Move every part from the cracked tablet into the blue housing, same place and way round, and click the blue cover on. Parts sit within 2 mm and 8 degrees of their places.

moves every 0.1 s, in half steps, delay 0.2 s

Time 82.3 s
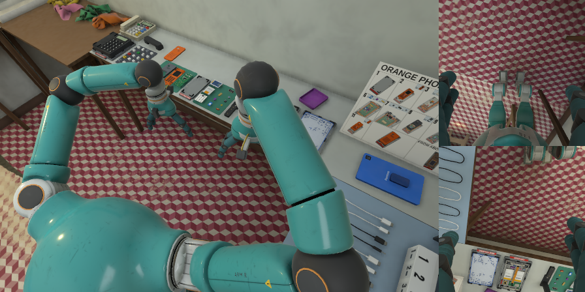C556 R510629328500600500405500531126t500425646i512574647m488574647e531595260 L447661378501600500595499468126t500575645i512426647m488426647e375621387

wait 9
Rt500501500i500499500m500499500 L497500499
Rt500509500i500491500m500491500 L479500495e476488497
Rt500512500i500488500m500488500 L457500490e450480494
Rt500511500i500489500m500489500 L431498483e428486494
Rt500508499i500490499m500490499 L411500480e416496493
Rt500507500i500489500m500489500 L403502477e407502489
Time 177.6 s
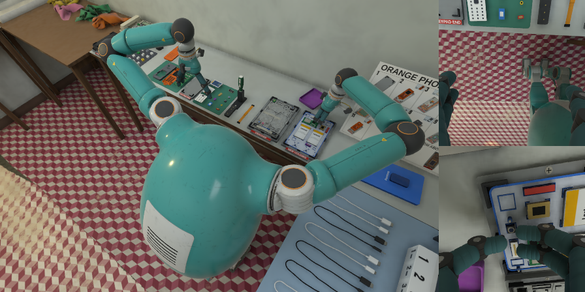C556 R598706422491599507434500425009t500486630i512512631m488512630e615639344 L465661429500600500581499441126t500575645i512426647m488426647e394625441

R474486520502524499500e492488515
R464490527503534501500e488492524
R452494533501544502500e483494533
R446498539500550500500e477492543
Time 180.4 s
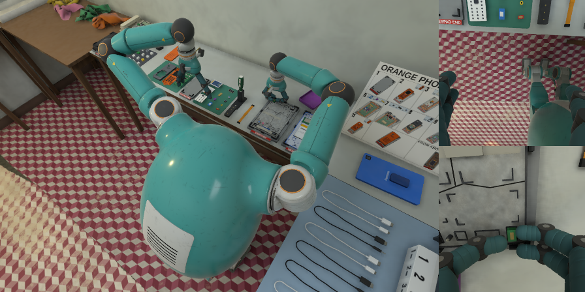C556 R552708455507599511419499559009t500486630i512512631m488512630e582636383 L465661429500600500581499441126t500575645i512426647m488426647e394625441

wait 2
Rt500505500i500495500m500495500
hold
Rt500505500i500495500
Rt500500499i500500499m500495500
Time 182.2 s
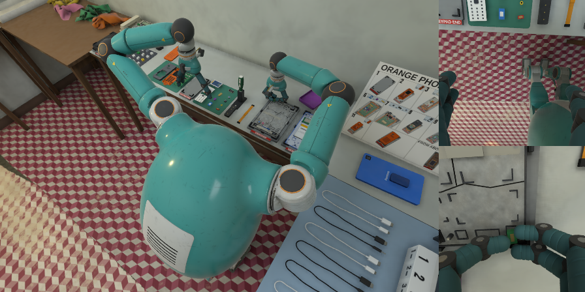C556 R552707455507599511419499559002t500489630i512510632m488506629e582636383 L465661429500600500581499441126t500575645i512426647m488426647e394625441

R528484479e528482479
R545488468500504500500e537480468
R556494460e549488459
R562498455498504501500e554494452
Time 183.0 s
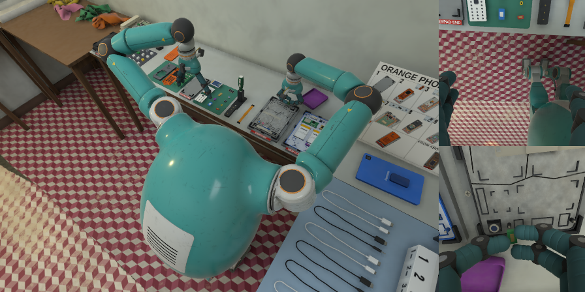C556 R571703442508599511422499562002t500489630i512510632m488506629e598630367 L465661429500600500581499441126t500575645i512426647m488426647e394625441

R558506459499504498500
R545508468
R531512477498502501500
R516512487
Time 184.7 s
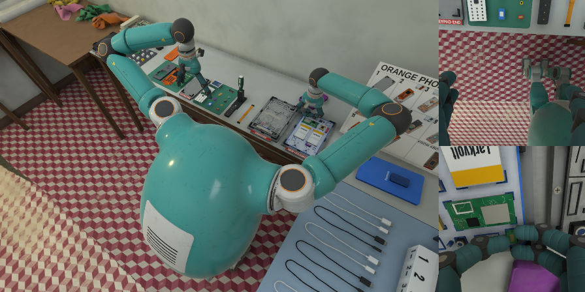C556 R586708430509599511424499565002t500489630i512510631m488506629e608633356 L465661429500600500581499441126t500575645i512426647m488426647e394625441

Rt500501499i500498499
Rt500499500i500501500
Rt500498500i500502500m500502500
Rt500497500i500503500m500503500
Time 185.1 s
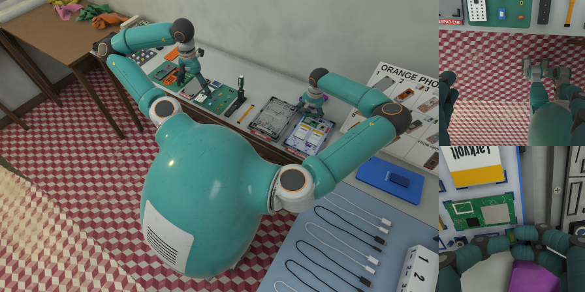C556 R586708430509599511424499565002t500489630i512510631m488506629e608633356 L465661429500600500581499441126t500575645i512426647m488426647e394625441

Rt500498500i500502500m500505501
hold
Rm500503500
Rm500501500
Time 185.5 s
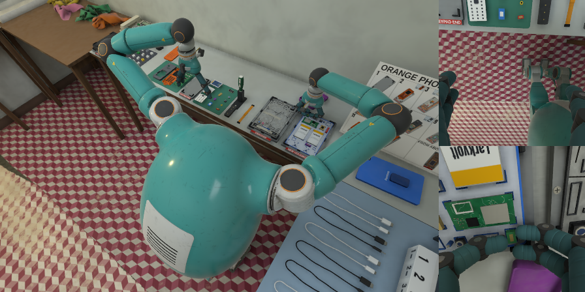C556 R586708430509599511424499565007t500487630i512512631m488509630e608633356 L465661429500600500581499441126t500575645i512426647m488426647e394625441

hold
R498500501
R498498501
R500494500
R500490500
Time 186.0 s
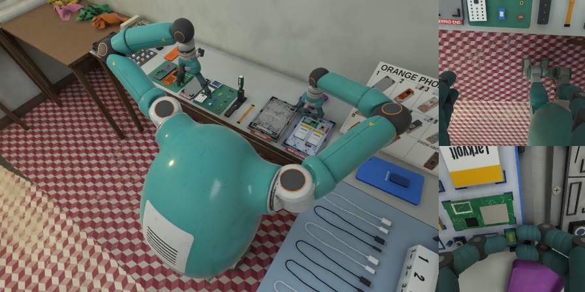C556 R586708430509599511424499565008t500486630i512512631m488511630e608633356 L465661429500600500581499441126t500575645i512426647m488426647e394625441

R500488500m500501501
R500492500
hold
hold
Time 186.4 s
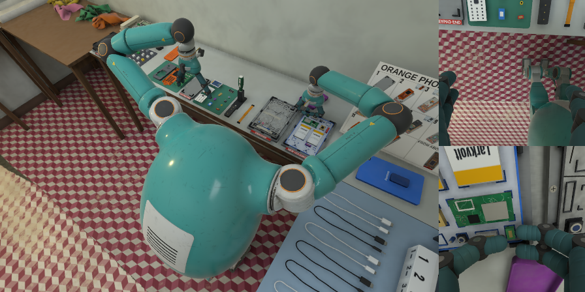C556 R586706430509599511424499565009t500486630i512512631m488511631e608632355 L465661429500600500581499441126t500575645i512426647m488426647e394625441

R494494505498500501500t500498500i500502500m500503500
R484486513495498503500e486488516
R472486519492496506500
R462490526488494508500
R455498532487494509500
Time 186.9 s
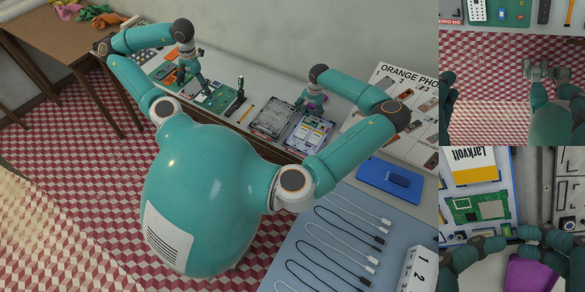C556 R584704432507599509423500564012t500485630i512514631m488514631e605631359 L465661429500600500581500441126t500575645i512426647m488426647e394625441

R453504531485494510500
R462510526488494508500
R472512519492494506500
R483512511
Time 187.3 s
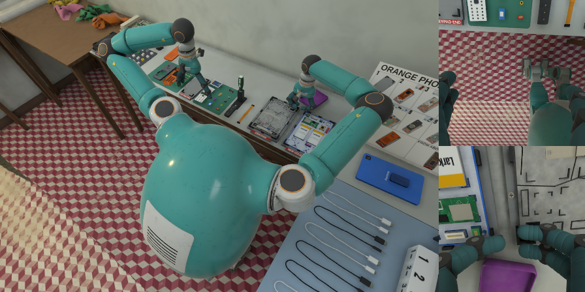C556 R574704438499600499420500561013t500484630i512514631m488515631e597634370 L465661429500600500581500441126t500575645i512426647m488426647e394625441

R492510506499500503500
hold
R500502500500500500500
hold
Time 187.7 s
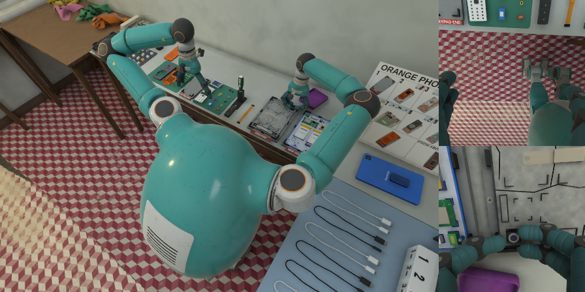C556 R571706440496600496419500559013t500484630i512514631m488515631e596637372 L465661429500600500581499441126t500575645i512426647m488426647e394625441

hold
R500504500500498500500
R498506501
R498508501
R500506500
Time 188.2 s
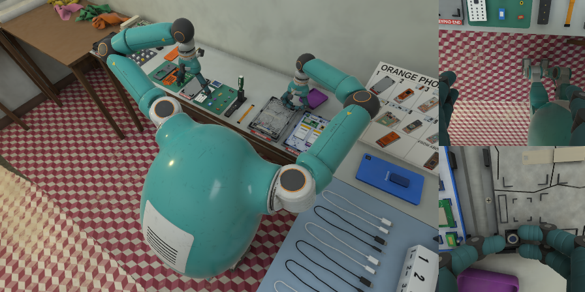C556 R571707440497600496419500558013t500484630i512514631m488515631e595637372 L465661429500600500581499441126t500575645i512426647m488426647e394625441

R500504500
R500502500
hold
hold
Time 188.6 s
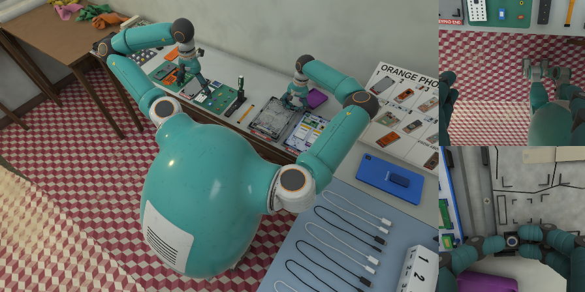C556 R571708440497600496419500558013t500484630i512514631m488515631e595637373 L465661429500600500581499441126t500575645i512426647m488426647e394625441

Rt500505500i500495500m500496500
Rt500503499i500498499m500498499
Rt500504498i500497498m500498499
Rt500501499i500499499
Rt500502498i500498499m500497499
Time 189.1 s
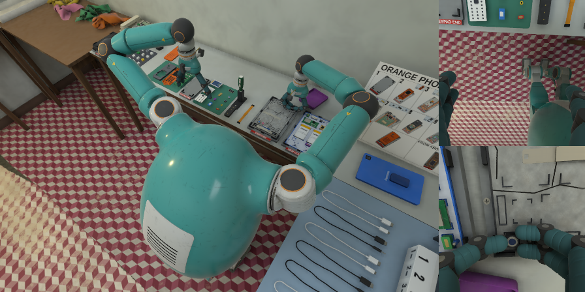C556 R571708440497600496419500558008t500487630i512511630m488513631e595637373 L465661429500600500581499441126t500575645i512426647m488426647e394625441

Rt500502499
hold
R500494500
R502490499
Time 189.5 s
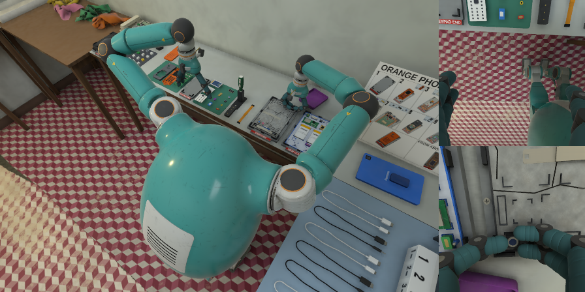C556 R571708440497600496419500558007t500487629i512510630m488513631e595637373 L465661429500600500581499441126t500575645i512426647m488426647e394625441

hold
R500498500
hold
hold
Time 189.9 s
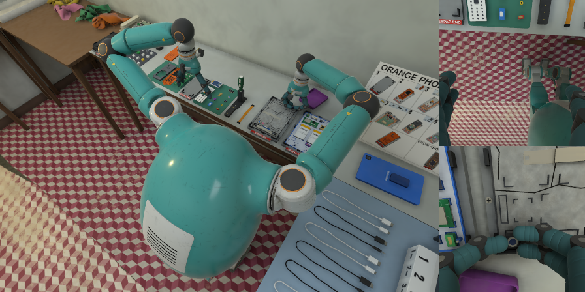C556 R571707440497600496419500558007t500487629i512510629m488513631e596637372 L465661429500600500581499441126t500575645i512426647m488426647e394625441

R500492500
R504486498e499486498
R515482490
R529484478
R544490467
R556494460500498500500
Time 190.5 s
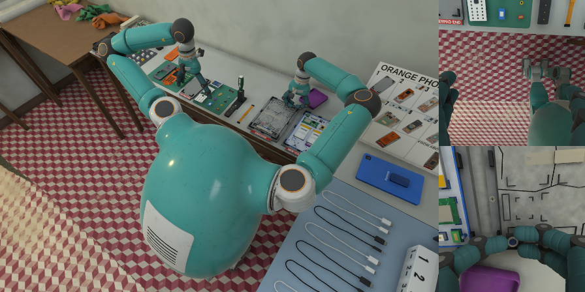C556 R573704438497600496419500558007t500487629i512510629m488513631e598634369 L465661429500600500581499441126t500575645i512426647m488426647e394625441

R562498455e537492450
R567500450e536492448
R567500450e535498446
R567502450498498501500m500496498e531498446
